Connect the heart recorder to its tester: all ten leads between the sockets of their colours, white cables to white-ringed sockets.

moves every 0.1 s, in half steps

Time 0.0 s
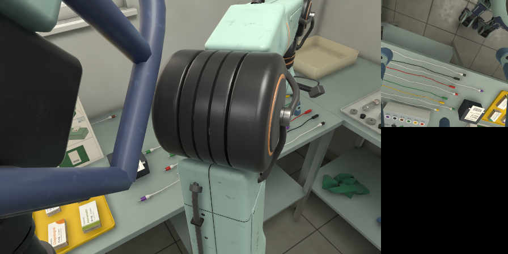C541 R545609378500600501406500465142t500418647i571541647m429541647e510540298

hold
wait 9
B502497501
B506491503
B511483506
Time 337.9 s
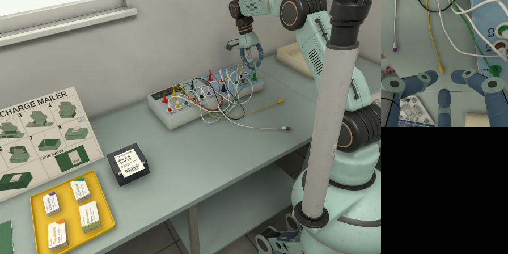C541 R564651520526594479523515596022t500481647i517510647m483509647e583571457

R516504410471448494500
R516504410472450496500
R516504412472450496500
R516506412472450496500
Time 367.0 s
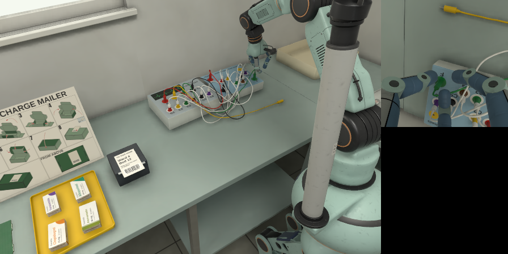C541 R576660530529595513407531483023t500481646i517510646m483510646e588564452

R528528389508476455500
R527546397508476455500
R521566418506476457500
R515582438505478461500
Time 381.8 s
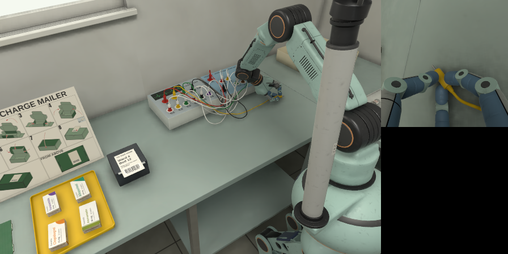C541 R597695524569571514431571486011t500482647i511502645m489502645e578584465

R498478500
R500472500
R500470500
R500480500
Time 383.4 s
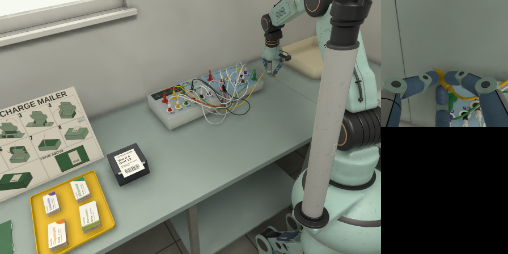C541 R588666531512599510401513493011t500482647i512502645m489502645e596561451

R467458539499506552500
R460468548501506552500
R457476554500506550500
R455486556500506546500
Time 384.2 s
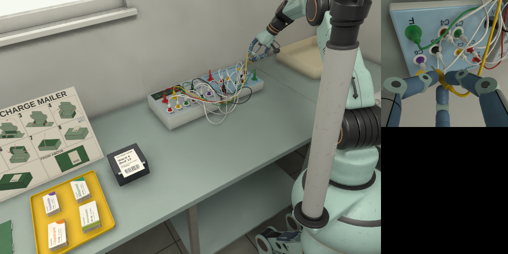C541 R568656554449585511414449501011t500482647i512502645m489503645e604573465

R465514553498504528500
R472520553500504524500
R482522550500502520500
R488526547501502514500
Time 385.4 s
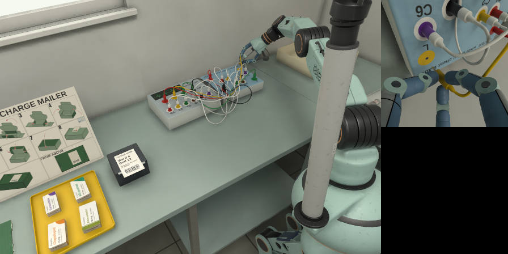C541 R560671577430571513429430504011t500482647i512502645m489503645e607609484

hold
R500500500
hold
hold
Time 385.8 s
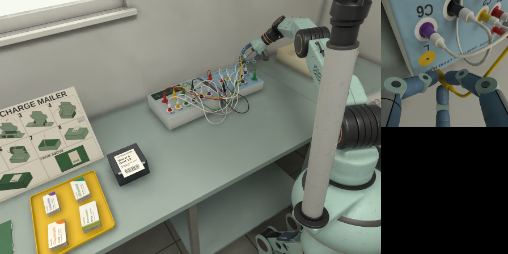C541 R560671577430571513429430504011t500482647i512502645m489503645e607610484

hold
R500508500494504501500
R500514500486508501500
R500516502486506501500
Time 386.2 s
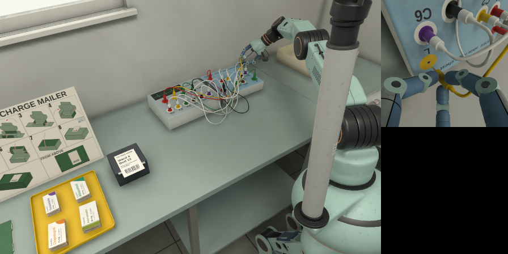C541 R560673577431571511430430511011t500482647i512502645m489503645e608612484

R500514502490504501500
R500510500
R500508500
R500508500
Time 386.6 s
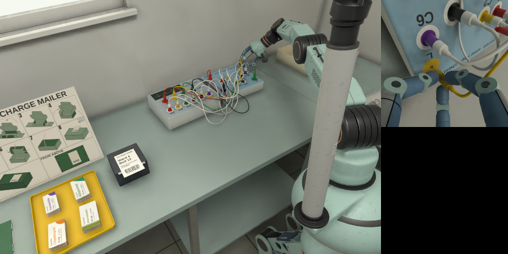C541 R560675577431571510430430514011t500482647i512502645m489503645e608617485

R500508500
hold
hold
hold
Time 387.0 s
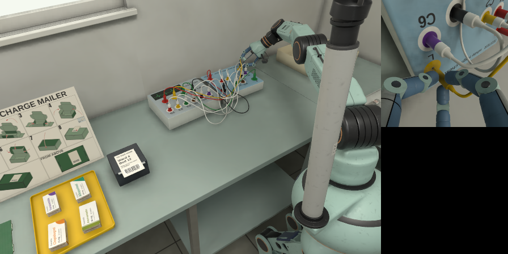C541 R560676577430571510430430514011t500482647i512502645m489503645e608617485

R500506500
R500510500
R502512500
R502514500
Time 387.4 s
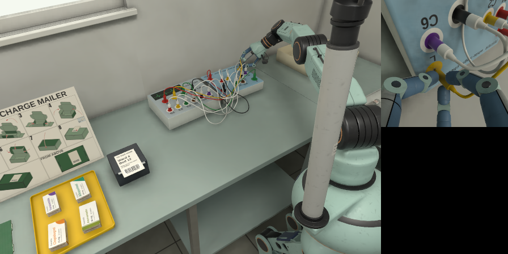C541 R561677577430571510430430514012t500482647i512504645m490505645e608617485

hold
hold
hold
R500504500i489498495m510497495
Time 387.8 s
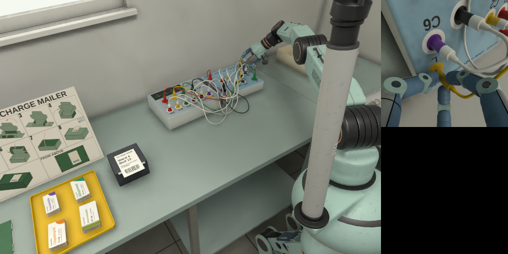C541 R561677577430571510430430514012t500482647i512504645m490505645e608617485

R500500500502500498500i496499499m503499499
R496494500504502480500t500499500i501501500m499501500
R492488499506504459500t500496500i502502500m497502500
R490484497508506451500t500497500i502502500
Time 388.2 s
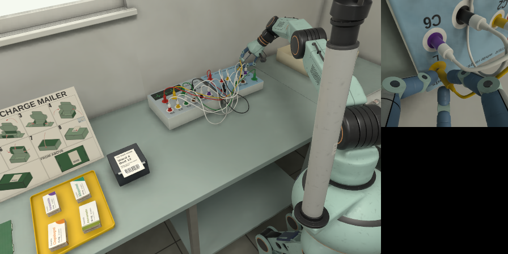C541 R560677577442580513421440513015t500481647i515504646m488506645e604610484

R490480497508508449500
R492480499507508447500i501501500m499501500
R492482499508506451500
R492488499505504469500i503504500m497502501
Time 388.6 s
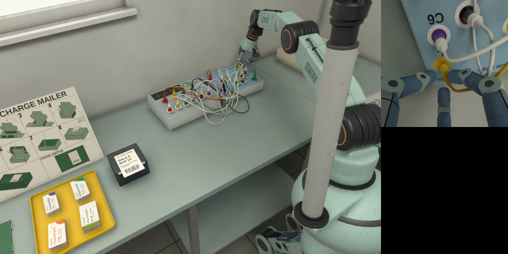C541 R559673577477595521405474515018t500479647i515505646m486507645e594602479

R496494500503502488500i503505500m497502501
Ri504507501m497502501
Ri503506501m498502501
Ri503506502
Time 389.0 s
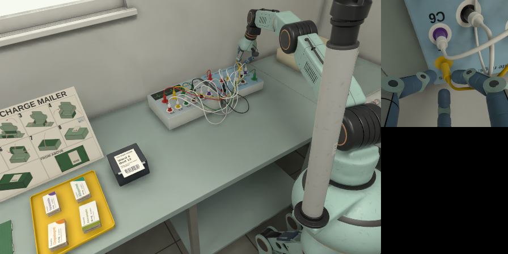C541 R559673577480595522404476515024t500479647i518510646m483509646e592602479

hold
Rm499501500
R498498498t500505500i496498500m504498500
R494498499500500498500i496497500
R494498499t500505500i496496500
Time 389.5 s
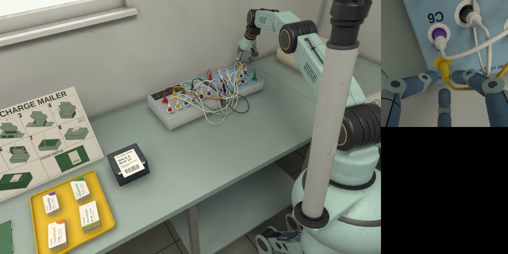C541 R559673577480595522404476515022t500482647i517511647m484509647e591602479

Rt500505500i496497500m504497500
Rt500505500i495498500m504497500
Rt500505500i495498500m504497500
R500504500t500505500i495498500m505498500
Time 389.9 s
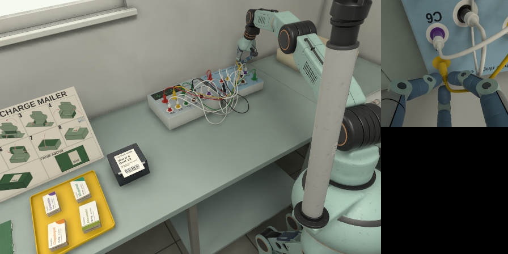C541 R558672576481596522404477515008t500489647i512506647m489506647e591602479

R500510500t500505500i494498500m505498500
R500514500t500505500i494498500m505498500
R500516500t500505500i499500499m501500499
R500522500t500506500
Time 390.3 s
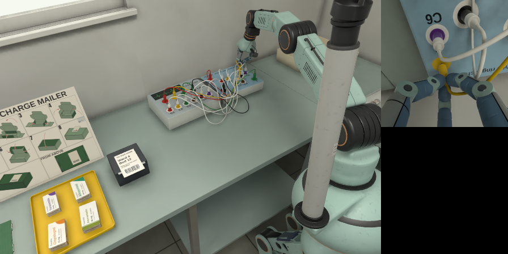C541 R558673576480595522404477515003t500493647i508506648m491506648e591602479

R500528502t500506499
R498532502t500501499i496495498m506496497
R496536500t500503497i492490496m510493495
R496538502i491489496
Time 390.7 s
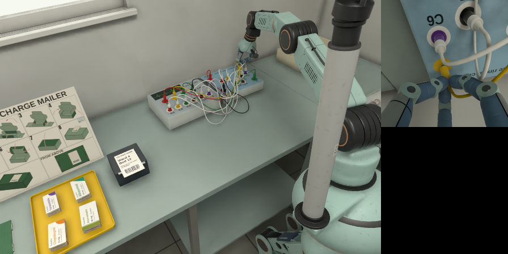C541 R559674576480595523404476515002t500498646i508511647m490506647e591602479

hold
hold
R498526502
R498516502
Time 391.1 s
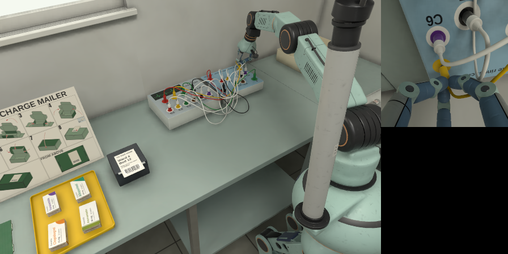C541 R559674576480595523404476514001t500497645i507510647m490504647e591602479

R498506504m511495495
R498498502i493491496m510496496
R498500502t500502499i494493496m509498496
R498500502i495494496m508499496
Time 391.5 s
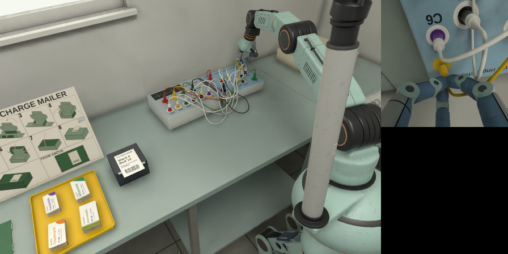C541 R559673576480596522404477515000t500497645i507507647m491502647e591602479

Rt500502499i495495497
hold
Ri496495497m507500497
R498498502t500498500i499497498m504502498
R498494502t500490501i505501499m497505499
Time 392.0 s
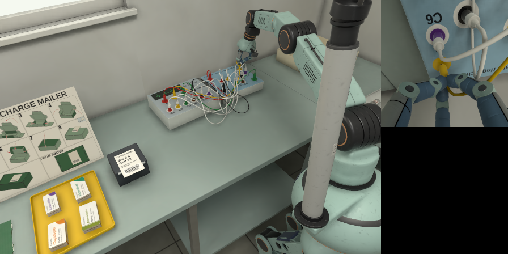C541 R558673576481596522404477515000t500496646i508505647m491501647e591603479

Rt500485501i509504500m493508500
Rt500486501i508506500m492508500
Rt500492500i508506500
Rm497502500
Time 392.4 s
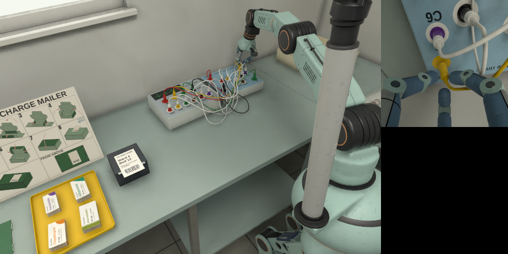C541 R558673577481596522404477515021t500481647i515508646m484509646e591603479

Ri505504501
hold
Rt500502500i500501501m501499500
Rt500505498i495498498m506497497
R498500500500500498500t500502500i497499500m501499500
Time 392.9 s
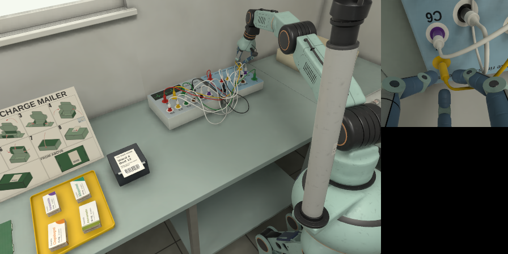C541 R558673577481596522404477515021t500482646i517509646m485509646e591603479

R498498500501502490500t500505498i493497497m506496497
R498498498500502482500t500498501i500501501m498501501
R498500498501502486500t500503499i495498498m504497498
R500502500t500497501i503502502m497502502
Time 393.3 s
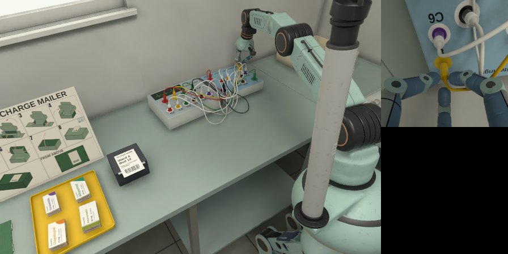C541 R558672576489597522402486516015t500484646i513507645m487507645e588604479

Rt500498501i503502502
Ri504503503
Ri503502502
Ri502502501
Rt500505500i495498500m504498500
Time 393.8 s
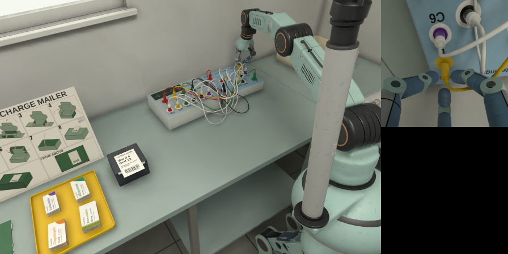C541 R558672576490597523402486516020t500482646i517509647m485509646e588604479

Ri494497499
R500502500t500505500i494497499
Rt500505500i494497499m504498500
R500502500t500505500i495497500m504498500
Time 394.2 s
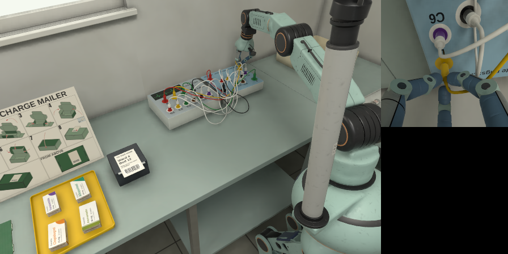C541 R558673576490597523402486516007t500489647i510506647m489506647e588604479

Rt500505500i495498500m504498500
Rt500505500i495497500m504497500
R500506500t500505500i499500499m500499500
R500512500t500505500m500500499
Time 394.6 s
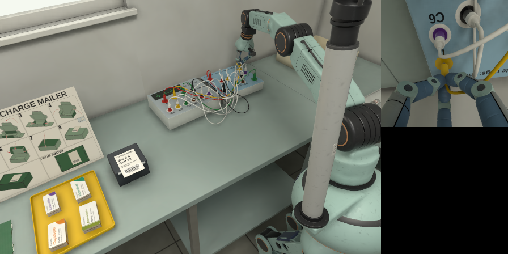C541 R558673576490597523402486516002t500494647i508505647m490505648e588604479

R500518500t500506497i490495495m509495495
R500520500t500510493i483490490m517491490
R500524502t500513491i478486486m522487486
R500530502
